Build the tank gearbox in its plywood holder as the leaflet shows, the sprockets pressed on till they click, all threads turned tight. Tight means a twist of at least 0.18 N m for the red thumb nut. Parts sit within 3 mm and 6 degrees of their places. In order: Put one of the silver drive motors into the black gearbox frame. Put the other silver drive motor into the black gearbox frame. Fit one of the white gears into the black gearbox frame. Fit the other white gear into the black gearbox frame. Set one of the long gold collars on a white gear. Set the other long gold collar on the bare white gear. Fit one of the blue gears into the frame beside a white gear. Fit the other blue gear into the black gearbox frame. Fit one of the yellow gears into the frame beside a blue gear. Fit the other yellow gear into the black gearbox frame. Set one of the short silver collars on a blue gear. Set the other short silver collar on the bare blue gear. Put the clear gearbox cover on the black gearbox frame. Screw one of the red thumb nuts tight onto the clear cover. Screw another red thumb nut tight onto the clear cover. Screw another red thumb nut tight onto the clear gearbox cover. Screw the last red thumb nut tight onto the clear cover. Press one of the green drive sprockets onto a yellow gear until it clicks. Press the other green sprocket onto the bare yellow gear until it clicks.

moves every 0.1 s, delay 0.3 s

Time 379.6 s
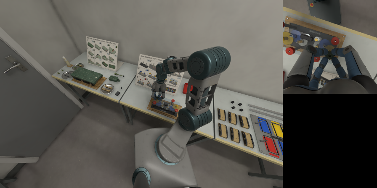C555 R533662357498598483436512576022t500479657i520500657m500521657r479500657e557551318

R500501497
R500502497
R500502499
R500502499504500499500
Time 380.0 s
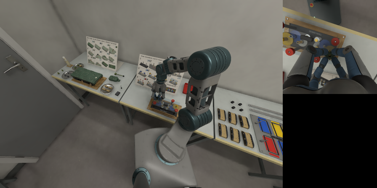C555 R533662356498599483436512576022t500479657i520500657m500521657r479500657e557551318

R500501498509500499500
R500501498512500499500
R500501499511500499500
R500502500507500499500
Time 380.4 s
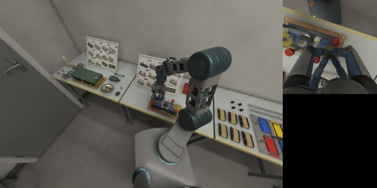C555 R533663355499599489436508576022t500480657i520500657m500521657r479500657e558550315

hold
R500501500
hold
hold
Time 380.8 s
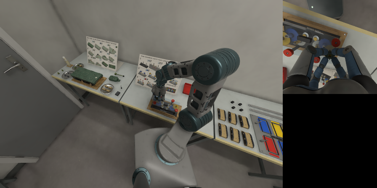C555 R533664356500600500436500577022t500479657i520500657m500521657r479500657e558549311

Rt500505498i491500496m500491496r508500497
Rt500502499i497500499m500497499r503500499
Rt500499500i501500500m500501500r499500500
Rt500497500i503500500m500503500r497500500
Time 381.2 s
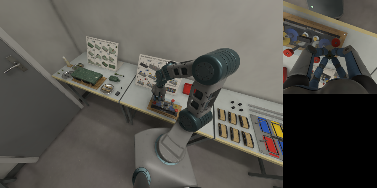C555 R533664356500600500436500577022t500479657i520500657m500521657r479500657e558549311

Rt500496500i504500500m500504500r496500500
hold
Ri504500500m500503500
Rt500498500r498500500
R500498500
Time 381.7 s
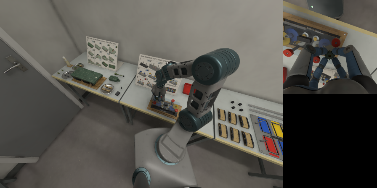C555 R533664355500600500436500577031t500475657i524500658m500525657r475500657e558549311

R500493500m500501500
R500488500
R500491500
R500496500
hold
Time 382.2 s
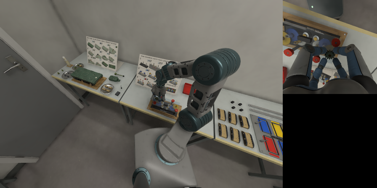C555 R533662355500600500436500577034t500473657i527500657m500527657r474500657e559548309

Rt500504500i495500500m500495500r505500500
hold
Rt500504500i495500500m500495500
Rt500504500i495500500m500495500r505500500
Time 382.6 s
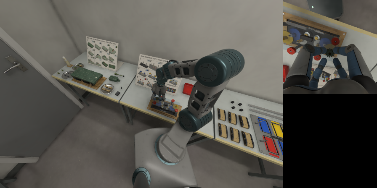C555 R533660355500600500436500577033t500474657i526500657m500526657r474500657e560548308

Rt500504500i495500500m500495500r505500500
Rt500504500i495500500m500495500
Rt500504500i495500500m500495500r505500500
Rt500504500i495500500m500495500r505500500
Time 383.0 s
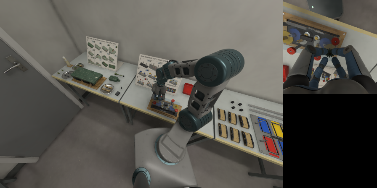C555 R533661355500600500436500577021t500479657i520500658m500520658r480500657e560548308

Rt500504500i495500500m500495500r505500500
Rt500504500i495500500m500495500r505500500
Rt500504500i495500500m500495500r505500500
Rt500505500i495500500m500495500r505500500
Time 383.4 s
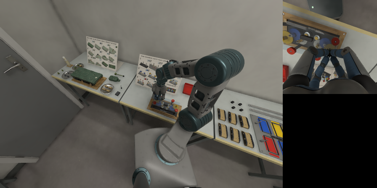C555 R533661355500600500436500577011t500484657i514500658m500514658r486500657e560548308

Rt500505500i494500499m500494499r506500499
Rt500505500i494500499m500494499r506500499
R500501500t500506500
R500503500t500505497i492500496m500491496r508500496
